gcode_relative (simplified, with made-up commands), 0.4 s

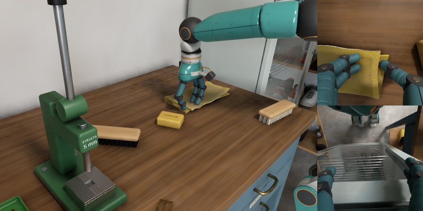R 301 39 1163, 0 0 -100, 0 100 0, 126, tips 0 -75 146, 12 74 147, -12 74 147. L 408 580 901, 1 -9 -100, 2 100 -9, 36, tips 0 27 145, 12 -26 146, -12 -26 147. Camera -63 1201 1293, 62 -63 -46, -70 -71 3

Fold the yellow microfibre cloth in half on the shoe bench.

T2 G91 G1 X0.0 Y-2.9 Z1.6 A0.0 B0.0 C0.0 S12.7
T2 M100 (thumb) 0.0 -17.6 -5.9
T2 M100 (index) 0.0 12.9 -3.6
T2 M100 (middle) 0.0 14.4 -3.6
